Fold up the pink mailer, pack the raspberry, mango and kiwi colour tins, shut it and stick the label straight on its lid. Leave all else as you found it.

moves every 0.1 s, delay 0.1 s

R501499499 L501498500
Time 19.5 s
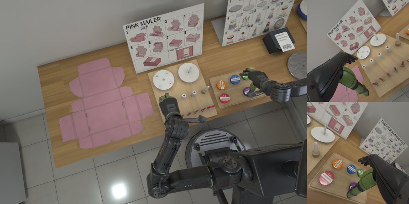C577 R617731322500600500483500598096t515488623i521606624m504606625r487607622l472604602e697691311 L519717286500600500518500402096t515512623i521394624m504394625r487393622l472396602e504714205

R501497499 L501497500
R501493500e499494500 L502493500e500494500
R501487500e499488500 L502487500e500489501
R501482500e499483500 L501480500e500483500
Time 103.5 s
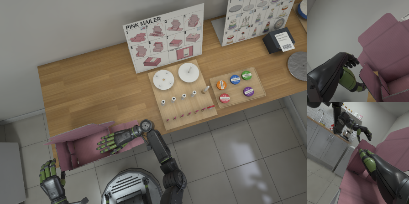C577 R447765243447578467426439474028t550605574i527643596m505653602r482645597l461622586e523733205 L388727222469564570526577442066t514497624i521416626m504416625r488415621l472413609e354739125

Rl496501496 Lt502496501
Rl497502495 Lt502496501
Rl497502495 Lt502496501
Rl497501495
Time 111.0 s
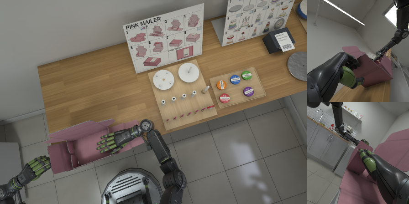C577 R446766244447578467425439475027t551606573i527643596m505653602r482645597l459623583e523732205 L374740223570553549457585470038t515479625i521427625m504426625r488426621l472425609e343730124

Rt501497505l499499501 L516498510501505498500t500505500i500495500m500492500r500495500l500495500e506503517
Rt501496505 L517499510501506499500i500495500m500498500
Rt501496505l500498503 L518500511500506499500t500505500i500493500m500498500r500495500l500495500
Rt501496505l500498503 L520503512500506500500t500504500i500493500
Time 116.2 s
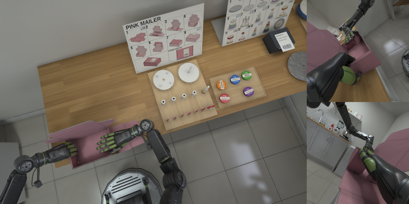C577 R447765244447578467425439475028t550606574i527643596m505653602r482645597l460623585e523733205 L390757234516598507408518464004t516459622i521441625m504439624r488437621l472436610e340713154

L501498500502499496500t503477489i499514495
Rl498498502 L501499500502499496500t503476488i499514494m501507496
Lt503475488i499515494m501508497
Lt503474487
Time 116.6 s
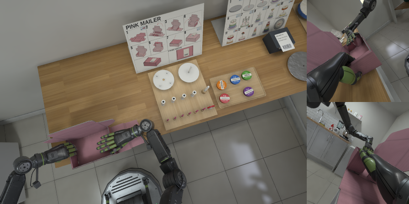C577 R446765244447578467425439475028t550606574i527643596m505653602r482645597l460623585e523733205 L390757234522597509410524465004t515459622i521441625m504440624r488438621l472436610e340715152

hold
Lt504472485i500516493m500508496r500503499
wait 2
R500502499t500498503 L502499501499499504500
R500493499 L503499501497499509500
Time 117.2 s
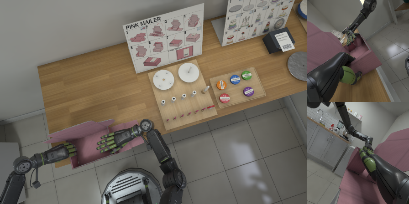C577 R446765244447578467425439475028t550605574i527643596m505653602r482645597l460623585e523733205 L390757234521597508409523465003t516459622i522441625m504440625r488438621l472436610e340715152

R500486499 L503499501496500510500
R499480498499502499500l501501499 L502499500496501510500
R494479494500508498500t503500499 L500499502498505508500i498517493m500509496
R487479489501514496500t505501498 L499500505499510506500
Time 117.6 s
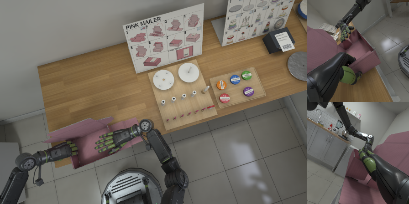C577 R446759243448579467423440478030t550604577i527643596m505653602r482645597l459622586e525732205 L390757235507600502406507465003t517459622i522441625m504440624r488439621l473439609e341711156

R484480486502516496500t505500498l501501499 L498500507499512505500
R484480487502517496500t502500498 L498500507499512505500
R483479487502518496500t501500499e519497489 L498500504499508503500t501471484i498518492r500502500l500501500
R483479487502517496500
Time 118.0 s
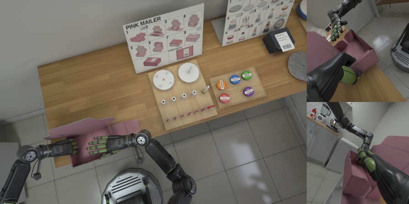C577 R438750238448584485415448499029t555604574i527643596m505653602r482645597l460623585e536732197 L390757238501600500402501482003t517459622i522440625m504442624r488441620l473440609e346708165

R483480485501517497500 L500500499
R482480485501517497500
R482480485502516497500 Lr500502500l500501500
R482480486502516496500
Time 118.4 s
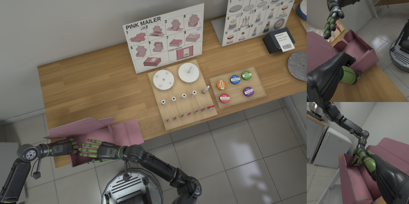C577 R430742233451587500414452519030t556604574i527643596m505653602r482645597l460623585e539732196 L390757238501600500402501482003t517459622i522440625m504442624r488442620l473441609e346708166

R482480486502517496500
R482480488502518496500
R483481488502518496500
R483480488502518496500
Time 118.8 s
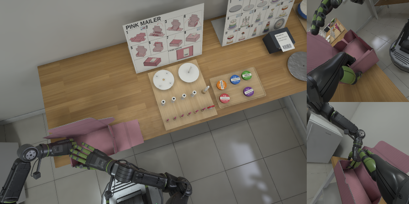C577 R423734227459590514419457540030t556604574i527643596m505653602r482645597l460623585e525740194 L390757238501600500402501483003t517459622i522440625m504442624r488443621l473442609e346708166

R482480488502517496500
R484482489502516496500 Lt500471484r500502499l500501500
R490488493501510497500
hold
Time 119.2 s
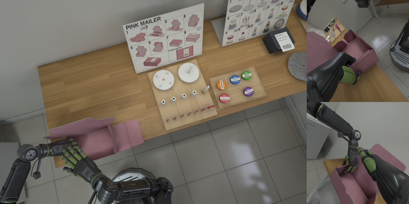C577 R417727224467591524428459555030t556604574i527643596m505653602r482645597l460623585e508744193 L389757238501600500402501483003t517459622i522440625m504442624r487443620l473442609e346708166

hold
R502500499501500500500
hold
hold
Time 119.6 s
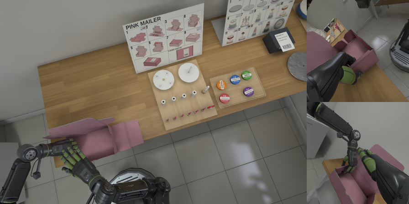C577 R416727224468591525428459556030t556604574i527643596m505653602r482645597l460623585e506744193 L389757238501600500402501483003t517459622i522440625m504442624r487443620l473443609e346708166

hold
Lt499472484
R502499500
R503498499
hold
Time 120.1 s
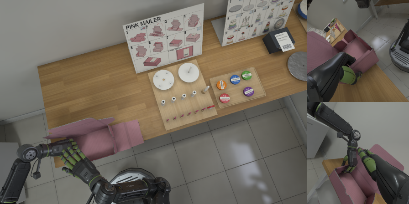C577 R417726224468591525428459556030t556604574i527643596m505653602r482645597l460623585e506744193 L389757238501600500402501483003t517459622i522440625m504442624r487443620l473443609e346708166

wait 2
Ri499498503
Rt499496505i495484516m499484514r501495505l500499501
Rt499482511i490453530m499438524r502461522l501484513
Rt491468513i491423526m500402496r505415510l507447518
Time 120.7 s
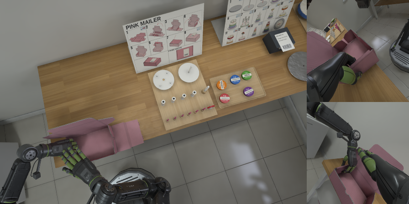C577 R417726223468591525428459556026t555603576i525639602m505649606r482643599l460623585e506744193 L389757238501600500402501483003t517459622i522440625m504442624r487443620l473443609e346708166

Rt478458505i496429511m502415460r507408467l515422490
Rt470459495m503458455r506443448l515439461 Lt498472485
Rr503483465l513475460
Rt489488497i500496499m500498493
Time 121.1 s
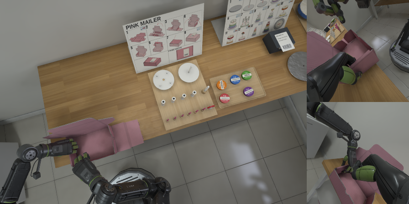C577 R417726223468591525428459556000t534559586i517554626m506545584r490542580l474542580e506744193 L389757238501600500402501483003t517459622i522440625m504442624r487443620l473443609e346708166

Rt493496498i500498499m500500495r500500495l500499494
R495501500t498498499i500497499l500500498
R482506501t498498499
R471509502t499499499i500499500e484495509
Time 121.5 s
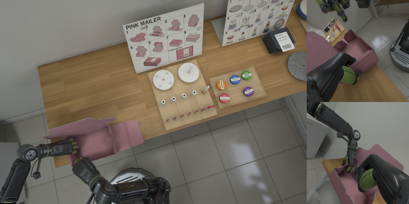C577 R415727224468591525428459556000t522545581i517548625m506544575r490540566l478539560e503744193 L389757238501600500402501482003t516459622i522440625m504442624r487443620l473443609e346708166

R467510503e487489519
R469511503e488489518
R474513502e488495508
R481515501
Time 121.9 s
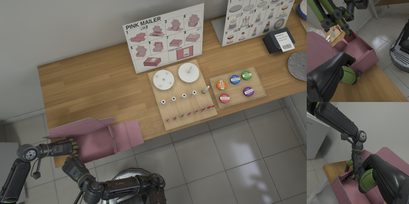C577 R401732225468591526428459556000t521544580i517548625m506544575r490540566l478539560e497740199 L389757238501600500402501482003t516459622i522440625m504442624r487443620l473443609e346708166

R491516500
R498514500
R501508499
hold
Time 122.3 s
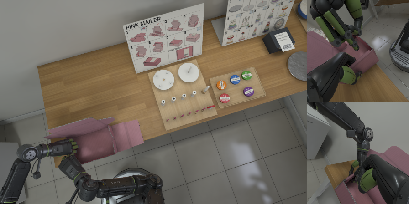C577 R397739225468591525428459556000t521544580i517548625m506544575r490540566l478539560e497742197 L389757238501600500402501482003t516459622i522440625m504442624r487443620l473443609e346708166

hold
R500502500 Lt497472485i498519492r501502500
R499506499
R499508499
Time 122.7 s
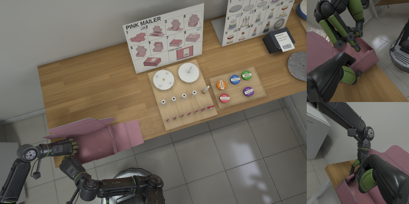C577 R397740225468591526428459556000t521544580i517548625m506544575r490540566l478539560e497742196 L389757238501600500402501482003t516459622i521440625m504442624r488443620l473443609e346708166

R500508499
R501509499
R501510499
R501511500
